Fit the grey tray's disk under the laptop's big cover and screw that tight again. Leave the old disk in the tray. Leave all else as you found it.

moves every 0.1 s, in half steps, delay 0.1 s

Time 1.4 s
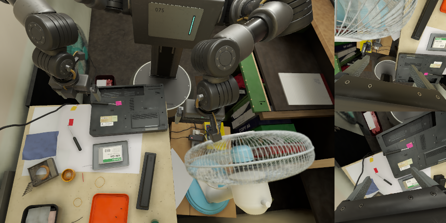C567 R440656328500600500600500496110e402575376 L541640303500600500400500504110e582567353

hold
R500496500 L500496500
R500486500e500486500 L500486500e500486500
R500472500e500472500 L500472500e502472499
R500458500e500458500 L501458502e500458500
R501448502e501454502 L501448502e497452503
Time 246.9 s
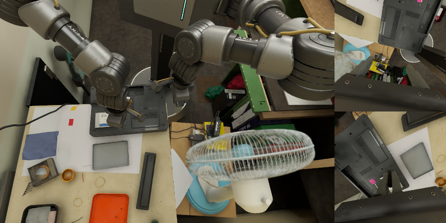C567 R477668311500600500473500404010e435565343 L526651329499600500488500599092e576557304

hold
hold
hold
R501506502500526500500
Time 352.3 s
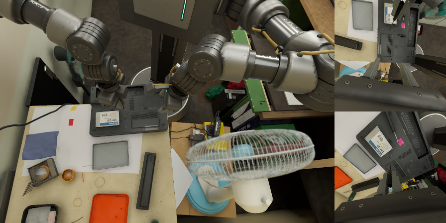C567 R476655322518598491516506599010e409568352 L510645321468594511509491599051e592567302

R508478490476434480500 L451478474503516536500
R508478488471436480500 L449478475501516537490
R505480487469438481500 L449478475500514535500
R505480487466438483500 L452480476500514535493e519536498
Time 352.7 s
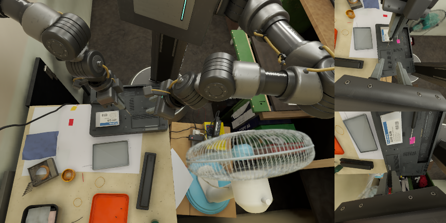C567 R477651320536592487474523594010e398571357 L500641316447583517522494597031e598575302

R507480486462440484500 L456484480501512530500
R508478488458442486500e460518527 L463492486500508524500
R506478489456444485500e460520529 L468500492498504516500
R504478489454446486500e463518530 L473508499498502510500
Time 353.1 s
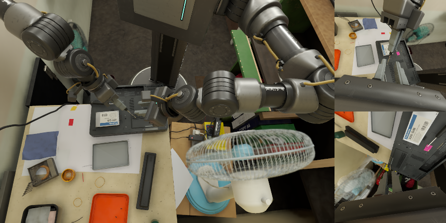C567 R479646317552584482443549566010e390574363 L491638312434572522530498595024e599580301

R504480489457452487500e468524526 L477512504
R505482491462460489500 L481514506
R503488492471472493500 L484516507
R503494497481482497500 L484518507
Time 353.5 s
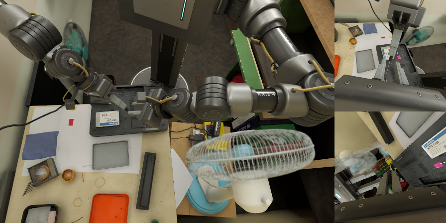C567 R480643315565573478433568529010e385578367 L487640313432570522531500595024e596583300

R502496499 L483516506
R500498500497498499500 L485516505
L486514504
L489512505
